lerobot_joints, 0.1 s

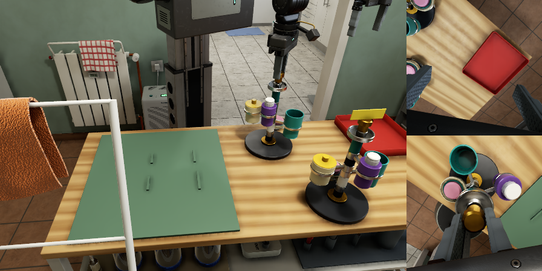R joints 112 -1 -108 92 -70 21 -24, 496 3 283, 0 0 -100, 46 -89 0, 29. L joints 129 25 -127 90 -72 35 149, 562 264 393, 0 0 -100, 0 100 0, 110. Torso joints 810. Base. Camera 1112 -619 647, -71 40 -58, 50 87 0
{"right_j1.pos": 111.6, "right_j2.pos": -1.4, "right_j3.pos": -108.3, "right_j4.pos": 92.1, "right_j5.pos": -70.3, "right_j6.pos": 20.7, "right_j7.pos": -23.6, "right_grip.pos": 26, "left_j1.pos": 129.5, "left_j2.pos": 25.0, "left_j3.pos": -126.7, "left_j4.pos": 90.5, "left_j5.pos": -72.2, "left_j6.pos": 35.1, "left_j7.pos": 149.4, "left_grip.pos": 100, "t1.pos": 809.9, "forward.pos": 0.0, "left.pos": 0.0, "turn_left.pos": 0.0}

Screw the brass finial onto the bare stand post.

{"right_j1.pos": 110.9, "right_j2.pos": -1.4, "right_j3.pos": -107.6, "right_j4.pos": 91.5, "right_j5.pos": -71.4, "right_j6.pos": 20.2, "right_j7.pos": 6.7, "right_grip.pos": 0, "left_j1.pos": 129.4, "left_j2.pos": 24.9, "left_j3.pos": -126.8, "left_j4.pos": 90.2, "left_j5.pos": -72.2, "left_j6.pos": 35.1, "left_j7.pos": 149.3, "left_grip.pos": 100, "t1.pos": 810.2, "forward.pos": 0.0, "left.pos": 0.0, "turn_left.pos": 0.0}
